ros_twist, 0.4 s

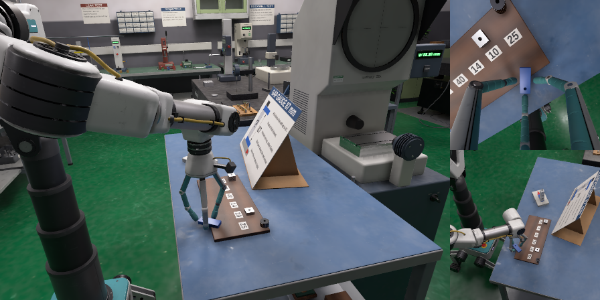R 463 -218 21, 1 0 -100, -89 -46 -1, 42, tips 0 -27 200, 24 14 200, -24 14 199. Base. Camera 422 -883 498, 14 91 -38, 99 -17 -3

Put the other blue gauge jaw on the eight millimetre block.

twist: {linear: {x: 0.000, y: 0.000, z: 0.000}, angular: {x: 0.00, y: 0.00, z: 0.00}}
gripper: {position: 0.026}
thumb: {thumb_x: 0.000, thumb_y: 0.014, thumb_z: 0.000}
index: {index_x: -0.016, index_y: -0.009, index_z: 0.000}
middle: {middle_x: 0.013, middle_y: -0.007, middle_z: 0.000}
cmd_vel: {linear: {x: 0.000, y: 0.000}, angular: {z: 0.000}}
